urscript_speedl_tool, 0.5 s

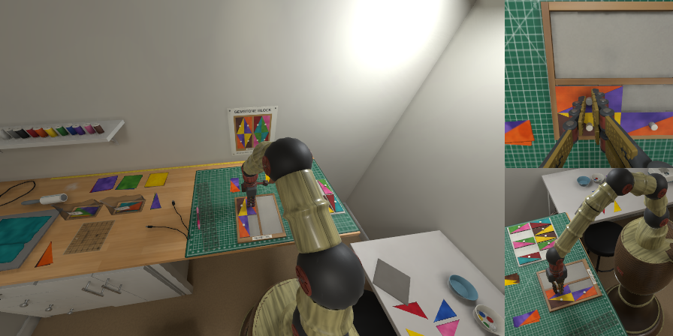R -8 823 572, 0 100 -1, 17 -1 -98, 10. Base. Camera 863, 0 69 73, 100 0 0

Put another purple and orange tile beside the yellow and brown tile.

speedl(in_tool([0.001, -0.001, 0.001, -0.01, 0.00, 0.00]), a=5)
rq_move(201)
set_base([0.000, 0.000, 0.000])
